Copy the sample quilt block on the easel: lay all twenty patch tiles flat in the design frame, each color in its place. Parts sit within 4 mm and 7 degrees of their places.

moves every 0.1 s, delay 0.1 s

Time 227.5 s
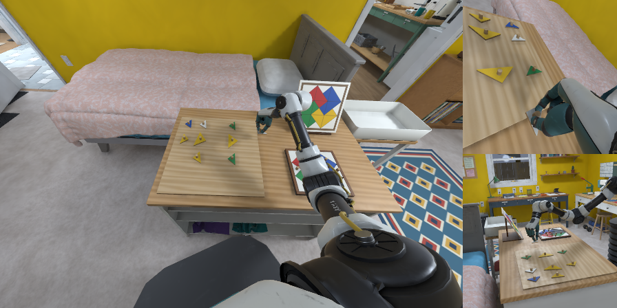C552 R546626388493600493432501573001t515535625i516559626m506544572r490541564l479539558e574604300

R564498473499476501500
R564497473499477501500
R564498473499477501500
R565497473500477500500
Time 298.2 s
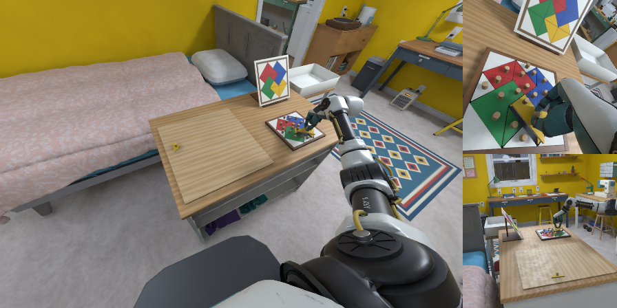C552 R605630399493600499490501599001t515535625i516559626m506544571r490541564l479540557e594588298

hold
hold
R498502499506501503500
R496505499510501505500
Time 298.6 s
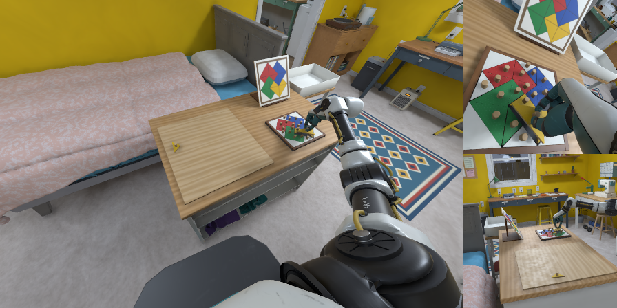C552 R605631399493600499490500599001t515535625i516559626m506544571r490541564l479540557e594589298

R497507498508501505500
R498504498
R498504499
R499502498
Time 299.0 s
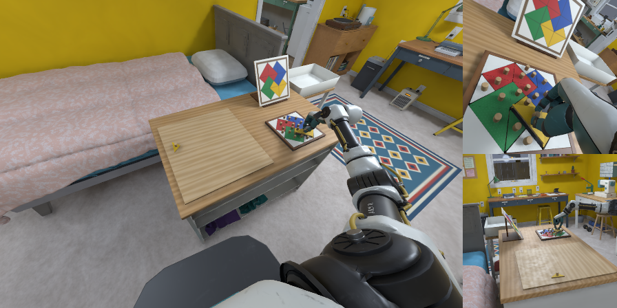C552 R604633400488599508491491599001t515535625i516559626m506544571r490541564l479540557e598589293

R501500497
R503498496
R503498496
R502498496
